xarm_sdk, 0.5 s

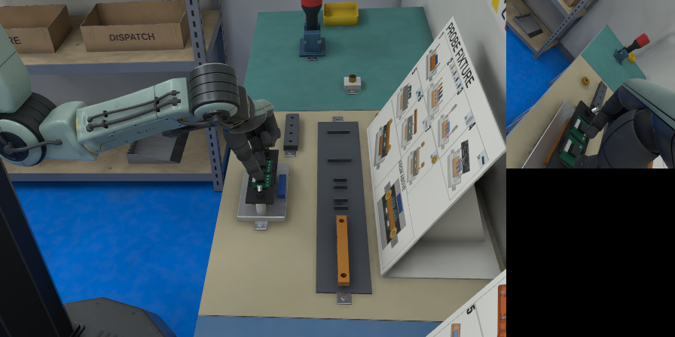R 476 205 94, 22 6 -97, -26 97 0, 15, tips 19 32 148, 20 80 150, 8 52 90, -13 48 79. Camera 841 -585 771, -34 71 -62, 92 37 -8
arm.set_servo_cartesian([476.4, 205.0, 93.5, 179.9, 13.5, -164.9])
arm.set_gripper_position(108)
arm.move_thumb(19.4, 32.4, 148.5)
arm.move_index(20.3, 80.0, 150.0)
arm.move_middle(7.9, 52.2, 89.7)
arm.move_ring(-13.4, 48.4, 79.4)

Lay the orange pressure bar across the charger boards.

arm.set_servo_cartesian([543.4, 167.6, 127.0, 180.0, 7.8, -201.2])
arm.set_gripper_position(113)
arm.move_thumb(19.6, 31.8, 149.0)
arm.move_index(20.2, 79.6, 149.9)
arm.move_middle(7.8, 52.3, 90.0)
arm.move_ring(-13.4, 48.4, 79.5)
